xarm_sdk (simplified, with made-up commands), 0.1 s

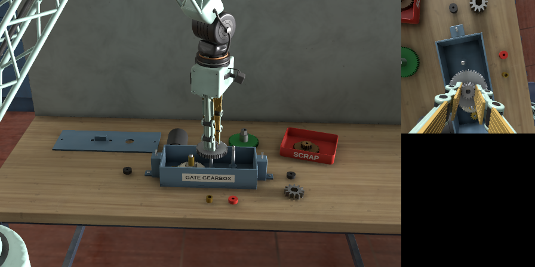R 551 -504 128, 0 0 -100, -95 32 0, 29. Base. Camera -731 -521 884, 87 3 -50, 4 -100 1
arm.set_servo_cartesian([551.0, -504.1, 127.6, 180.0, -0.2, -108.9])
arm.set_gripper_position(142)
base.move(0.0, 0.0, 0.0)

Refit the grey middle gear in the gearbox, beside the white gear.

arm.set_servo_cartesian([551.0, -504.1, 119.6, 180.2, 0.0, -108.9])
arm.set_gripper_position(115)
base.move(0.1, 0.1, 0.0)
